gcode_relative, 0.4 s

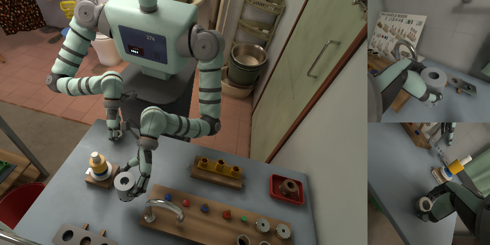R 371 -12 14, 0 0 -100, 95 31 0, 33, tips 13 15 104, 17 61 105, 3 60 105. L 579 158 111, 65 -46 -61, -58 -81 -1, 52, tips 13 -7 104, 18 -71 105, 3 -72 105. Base. Camera 788 353 689, -65 -15 -75, -32 94 9

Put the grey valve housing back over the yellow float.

T1 G91 G1 X0.0 Y0.0 Z0.0 A0.0 B0.0 C0.0 S17.7
T2 G91 G1 X-2.7 Y-9.6 Z82.9 A0.5 B1.0 C-1.1 S37.1
